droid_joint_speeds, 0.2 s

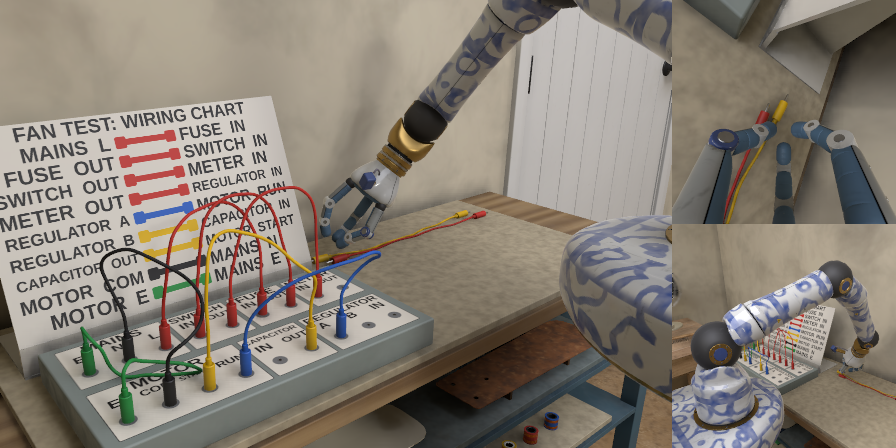R joints 17 64 17 81 44 31 -50, 665 76 56, 29 54 -79, 95 -7 30, 20, tips 0 -18 147, 15 9 147, -16 9 147. Torso joints 590. Base. Camera -167 764 461, 73 -60 -34, -64 -77 0

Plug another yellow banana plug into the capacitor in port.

[-0.08, 0.08, 0.07, -0.05, 0.01, -0.06, -0.01, 0.86, 0.000, 0.000, 0.000, 0.000, 0.000, 0.000, 0.000, 0.000, 0.000, 0.000, 0.000, 0.000, 0.00]
